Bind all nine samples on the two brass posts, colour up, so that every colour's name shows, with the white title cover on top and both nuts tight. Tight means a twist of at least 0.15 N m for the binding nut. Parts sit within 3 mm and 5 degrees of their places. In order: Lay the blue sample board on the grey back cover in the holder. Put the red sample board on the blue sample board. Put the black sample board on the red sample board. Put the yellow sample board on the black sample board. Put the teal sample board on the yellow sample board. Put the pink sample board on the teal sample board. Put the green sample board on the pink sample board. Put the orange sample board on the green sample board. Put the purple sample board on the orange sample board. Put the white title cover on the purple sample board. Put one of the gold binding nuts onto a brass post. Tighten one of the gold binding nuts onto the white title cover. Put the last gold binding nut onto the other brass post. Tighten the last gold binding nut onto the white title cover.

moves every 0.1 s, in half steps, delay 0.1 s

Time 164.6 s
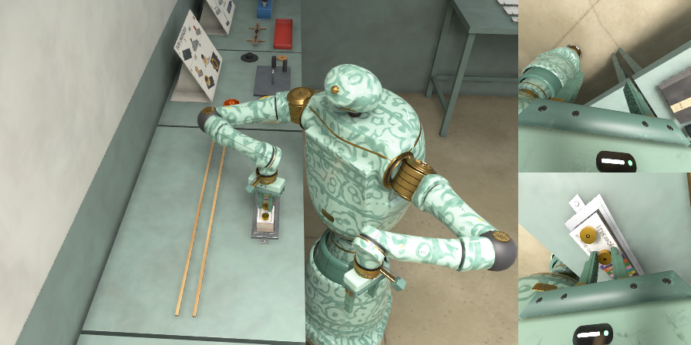C540 R510798561501600500419500558023e463749616 L569775451500600500419500441073e641726451

R500500502498610500500
R500500502498610500500
R500500502500610500500
R501500504500610498500e505518505
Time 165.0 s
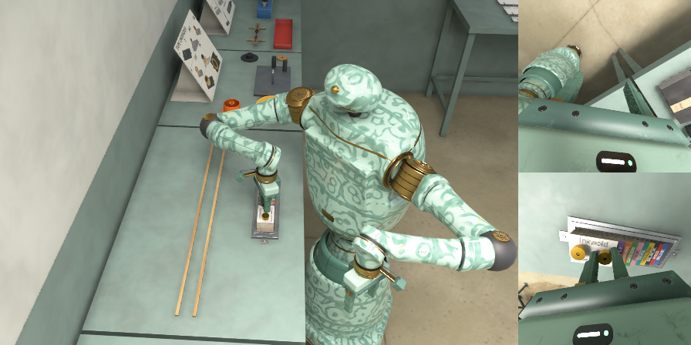C540 R510798562500600500476500597023e464754617 L569775451500600500419500441073e641726451

R503500504498610500500e501504504
R503500504498612500500e498496502
R502500502500612500500e498500502
R502500502500610498500e502508502
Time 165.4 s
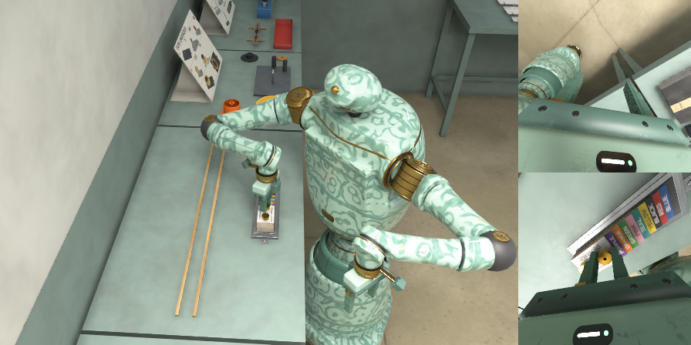C540 R510798562501600500562500579023e465756618 L569775451500600500419500441073e641726451

R502498502500610500500
R502498502500604500500
R502498502500566500500
hold
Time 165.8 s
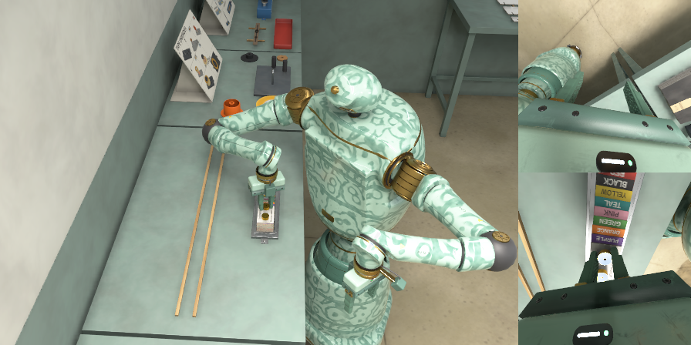C540 R510798563501600500597499525023e466760617 L569775451500600500419500441073e641726451

R502498500500504500500
hold
hold
R502498498498452500510
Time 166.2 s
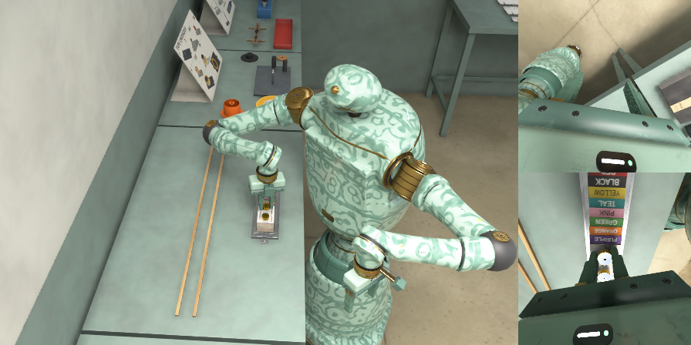C540 R510798562500600500598499520023e467761617 L569775451500600500419500441073e641726451

R501498496498404500500
R502498498500384500500
R500498500502382500500
R500498502500382500500
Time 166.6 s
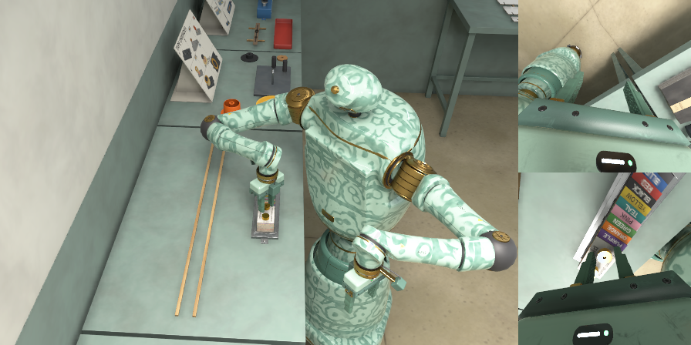C540 R511798562501600500566500575033e465755617 L569775451500600500419500441073e641726451

R500498502500382500500
R500498502500384500500
R500498500500384500500
R500500500500382500500
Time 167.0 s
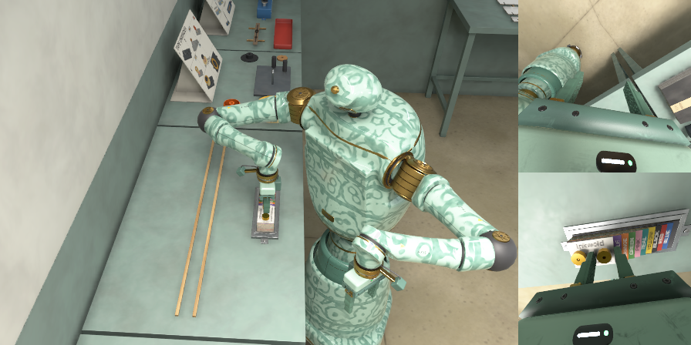C540 R511798562501600500476500597033e463745616 L569775451500600500419500441073e641726451

R500500500500382500500
R502498502500382500500
R502498502500382500500
R500498500500384500500
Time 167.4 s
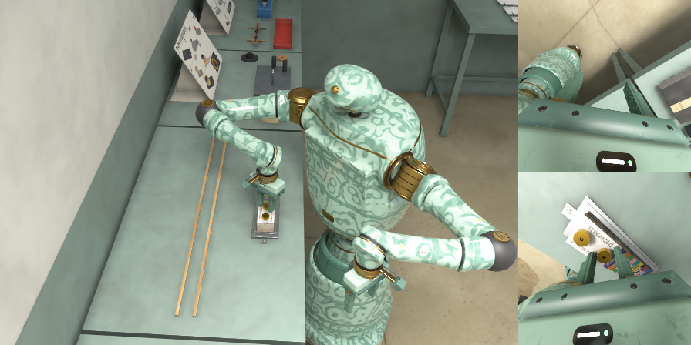C540 R511798562501600500410501544033e462737615 L569775451500600500419500441073e641726451

R500500500500384500500
R500500502500382500500
R500498502500382500500
R500498500500384500500
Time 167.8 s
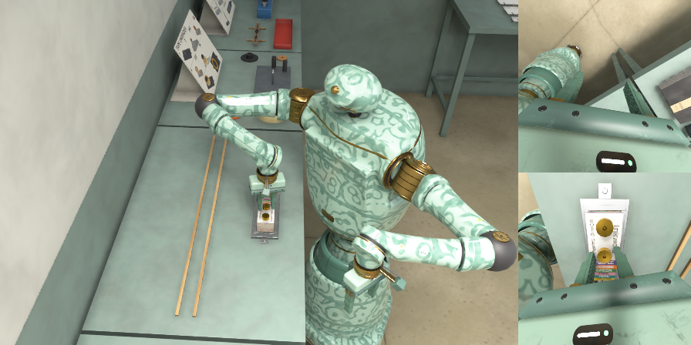C540 R511798562501600500408501462033e462730615 L569775451500600500419500441073e641726451

R502498500500382500500
R502500500500384500500
R500498502500382500500
R500498502500382500500
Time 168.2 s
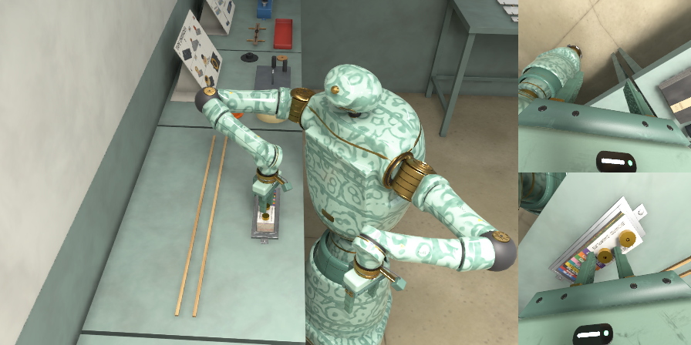C540 R511798562501600500468500405033e463724613 L569775451500600500419500441073e641726451

R500498500500390500500
R500500500500432500500
R500500502502484500467
R500500502500544500500
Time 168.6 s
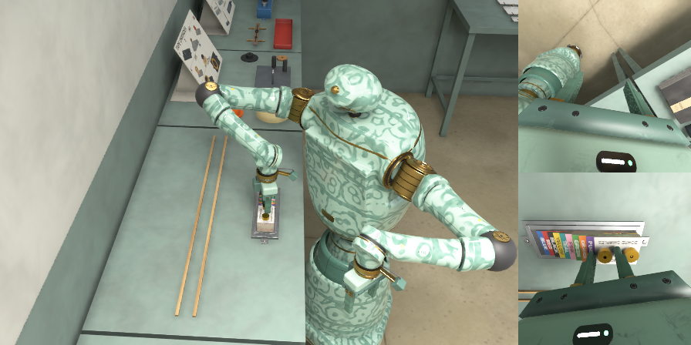C540 R511798562501600500518499402024e463720612 L569775451500600500419500441073e641726451

R500498502500590500500
R500498502500612500500
R500498500500618500500
R502498502500618498500
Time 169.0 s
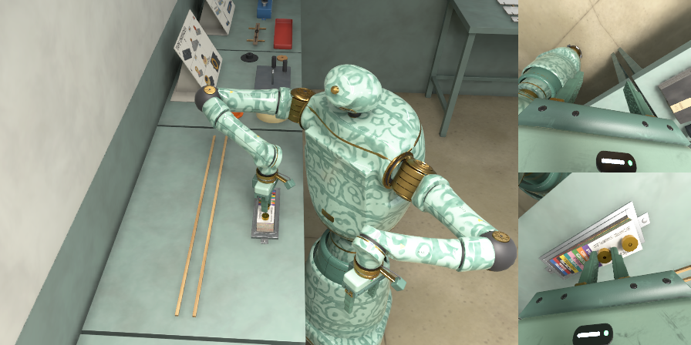C540 R511798562501600500448500415023e462726614 L569775451500600500419500441073e641726451

R502498502500618498500
R500500500500618500500
R500500500500618500500
R500498500500618500500
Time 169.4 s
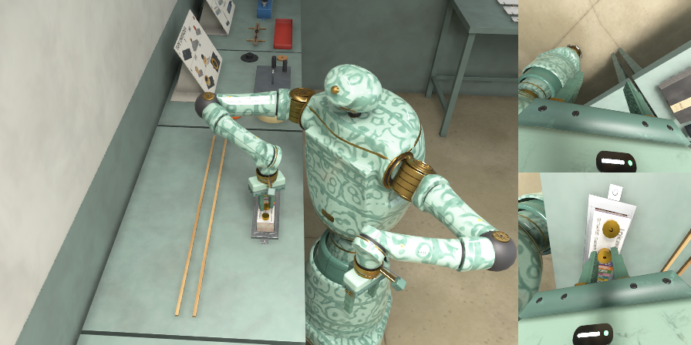C540 R511798562501600500404501474023e462731615 L569775451500600500419500441073e641726451

R500498502500618500500
R502498502500616500500
R502498502500618500500
R500498500500618500500e503528504
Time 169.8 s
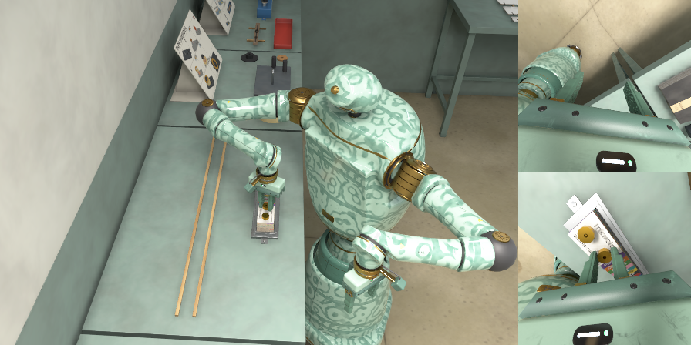C540 R511798562501600500423501564023e462741616 L569775451500600500419500441073e641726451

R500498500500618500500
R502498500498618500500
R502498500498618500500
R500498500500616500500
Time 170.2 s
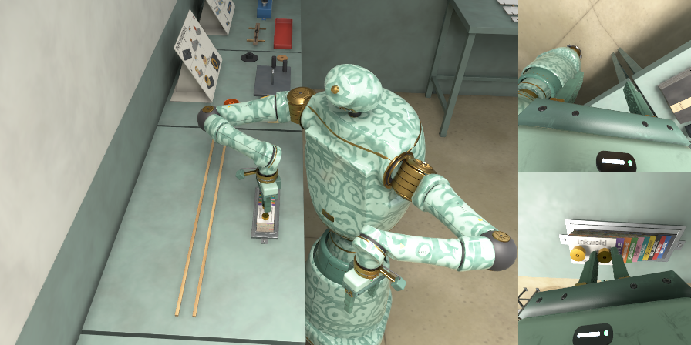C540 R511798562501600500499500600023e463748617 L569775451500600500419500441073e641726451

R500500500500616500500
R502498502500618500500
R502498502500618500500
R502498502500616498500
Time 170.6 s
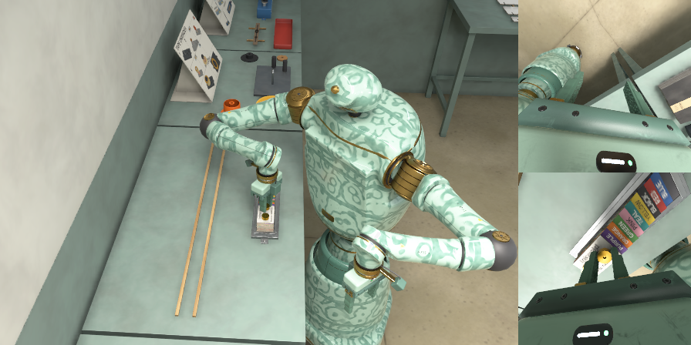C540 R511798562501600500575500566023e465756617 L569775451500600500419500441073e641726451

R500498500500608500500
R500498500500570500500
hold
R502498500498504500500
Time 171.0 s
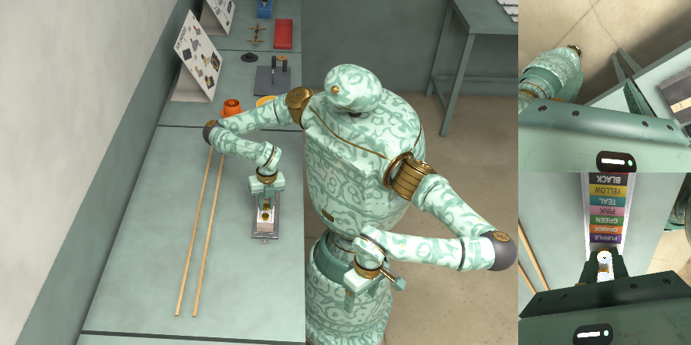C540 R510798562501600500598499521023e467761617 L569775451500600500419500441073e641726451

hold
hold
R500498500500452500510
R500498502500404500500
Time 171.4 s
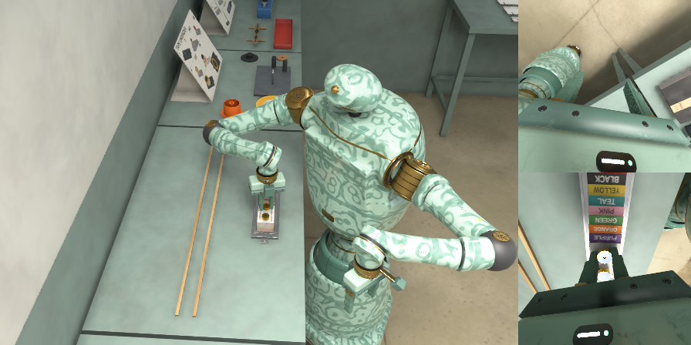C540 R511798562501600500595499532033e466759617 L569775451500600500419500441073e641726451

R500498502500384500500
R500498502500384500500
R500500500500382500500
R500500502500382500500
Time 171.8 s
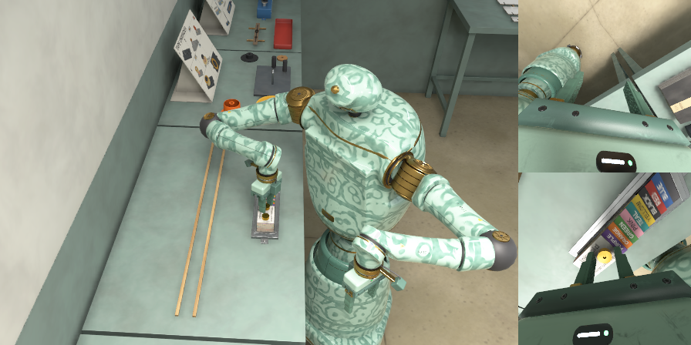C540 R511798562501600500538500592033e464751617 L569775451500600500419500441073e641726451

R500498502500384500500
R500498502500384500500
R502498500500382500500
R502498500500384500500
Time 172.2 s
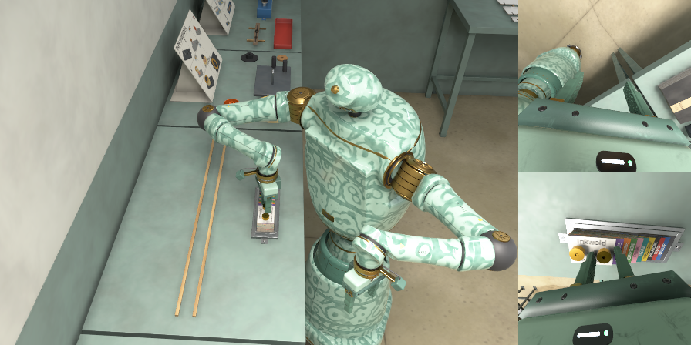C540 R511798562501600500465500594033e463745617 L569775451500600500419500441073e641726451

R500498500500384500500
R500500502500384500500
R500500502500382500500
R500498502500382500500
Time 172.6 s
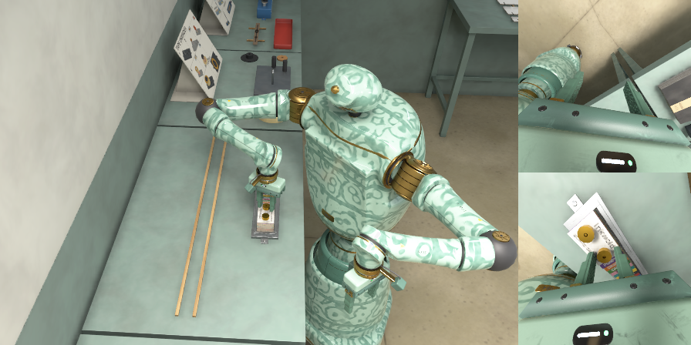C540 R511798562501600500403501525033e462736615 L569775451500600500419500441073e641726451

R500498500500382500500
R502500500500384498500
R502500500500384498500
R500498502500384500500
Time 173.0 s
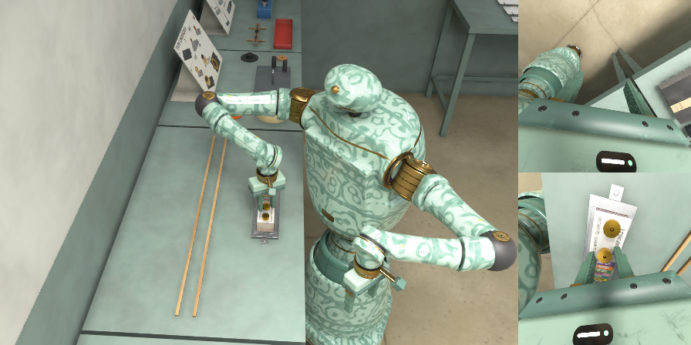C540 R511798562501600500418501443033e462729614 L569775451500600500419500441073e641726451

R500498502500382500500
R500498500500382500500
R500498500500382500500
R500498502500392500500
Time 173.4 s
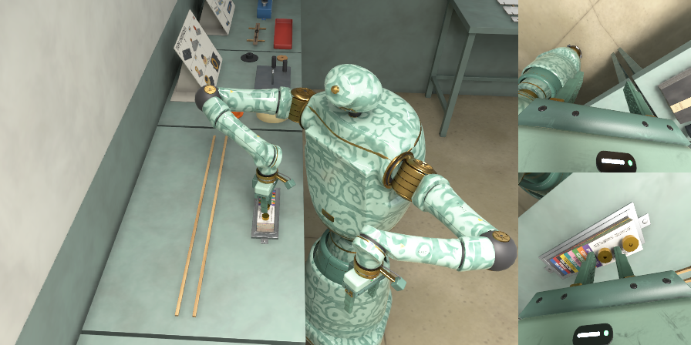C540 R511798562501600500490500401033e463722613 L569775451500600500419500441073e641726451

R500500502500434500500
R500500502500484500467
R500498500500544500500
R500500502500590500500
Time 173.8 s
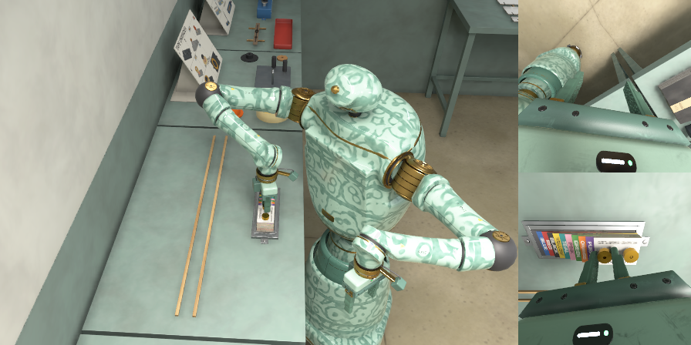C540 R511798562501600500506500400024e463721613 L569776451500600500419500441073e641726451

R500498502500612500500
R500498502500618500500
R500498502500618500500
R500500502500618500500
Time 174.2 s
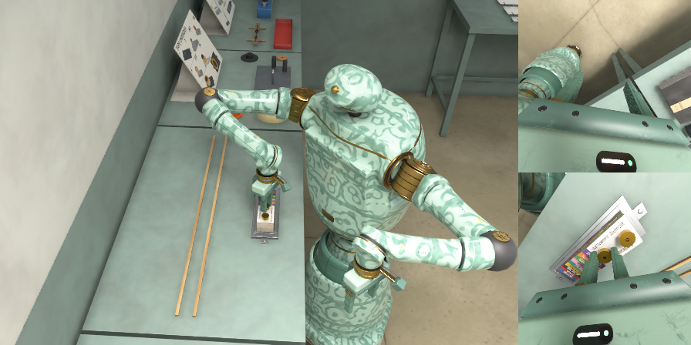C540 R511798562501600500438501421024e462726614 L569775451500600500419500441073e641726451

R500500502500618500500e497528507
R500498502500616500500
R500498502500616500500
R502498502500618500500
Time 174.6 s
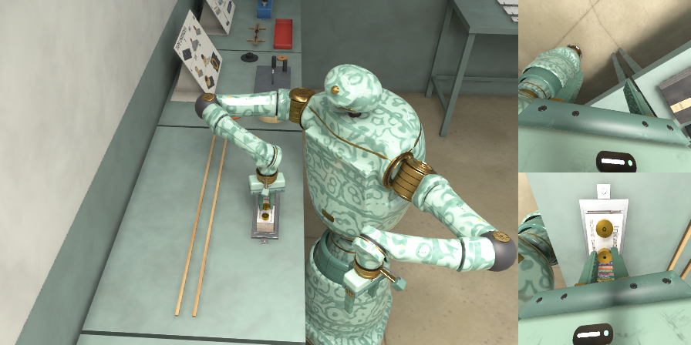C540 R511798562501600500400501505024e462734615 L569776451500600500419500441073e641726451

R502498502500618500500
R500498502500618500500
R500498500500618500500
R500500500500618500500
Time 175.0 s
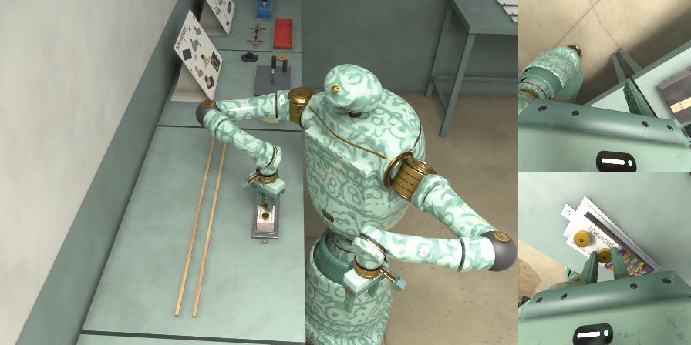C540 R511798562501600500439501579024e462742616 L569775451500600500419500441073e641726451

R500498502500616500500
R502498502498616500500
R502498500500618500500
R502500500500618500500
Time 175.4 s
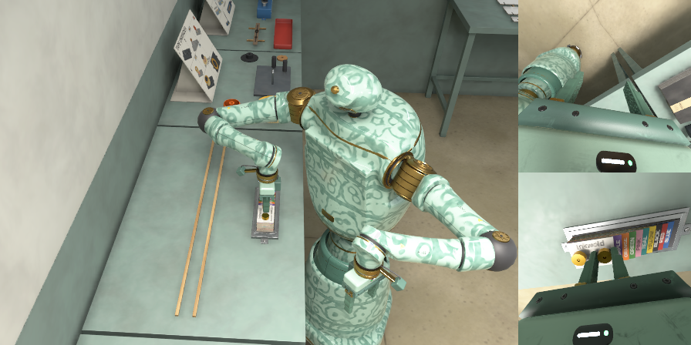C540 R511798562501600500520500598024e463750617 L569775451500600500419500441073e641726451

R500498500500616500500
R500498502500616500500
R500498502500616500500
R502498500498610500500
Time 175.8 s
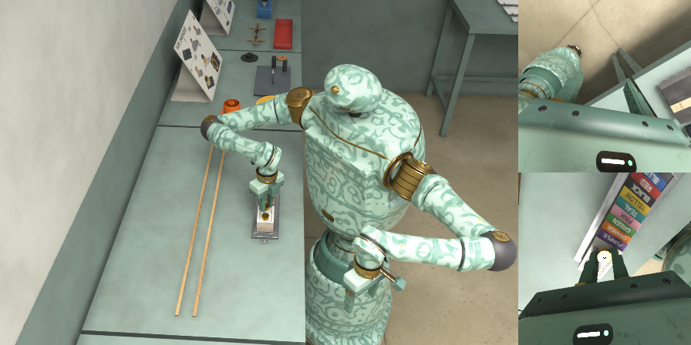C540 R510798562501600500587499550023e466758617 L569775451500600500419500441073e641726451

R502498500498570500500
R502498500500526500500
hold
R500498500500500500500
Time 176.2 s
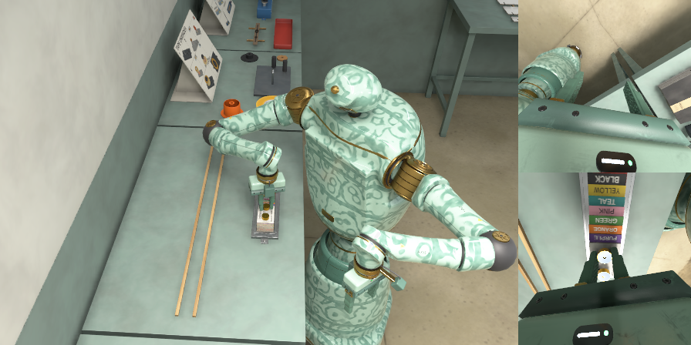C540 R511798562500600500598500520023e467761617 L569775451500600500419500441073e641726451

R500498502500492500510
R500498502500452500500
R500498502500408500500
R500500500500386500500
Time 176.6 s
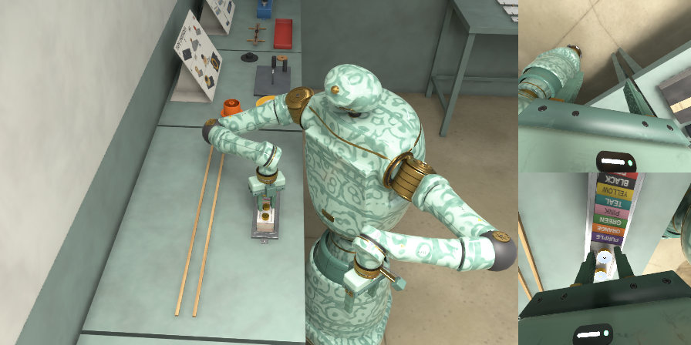C540 R511798562501600500591499542033e466759617 L569775451500600500419500441073e641726451

R500500500500382500500
R500498500500384500500
R500498502500384500500
R500498502500382500500
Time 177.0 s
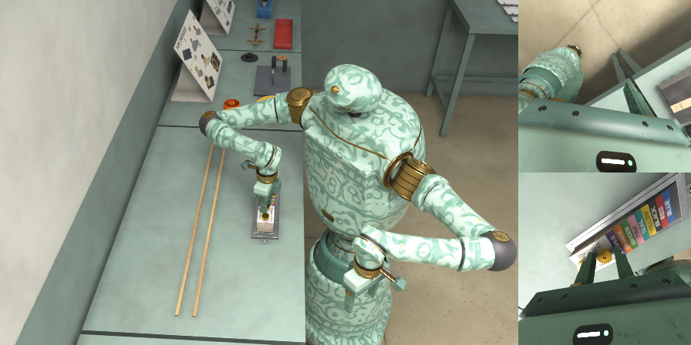C540 R511798562501600500518500598033e463749617 L569775451500600500419500441073e641726451

R502498502500382500500
R502498500500382500500
R500500500500384500500
R500500502500384500500
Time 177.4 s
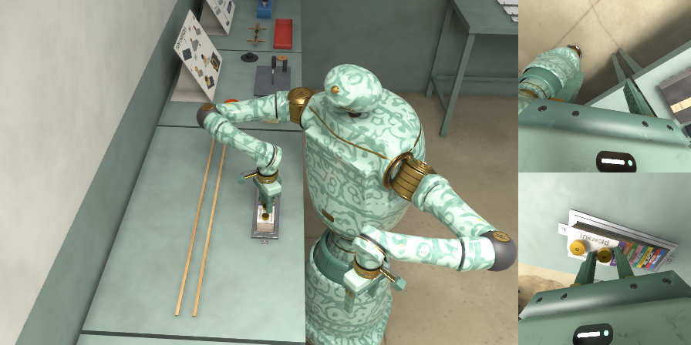C540 R511798562501600500437501578033e462741616 L569775451500600500419500441073e641726451

R500498502500382500500
R500498500500382500500
R500498500500384500500
R502498502500384498500
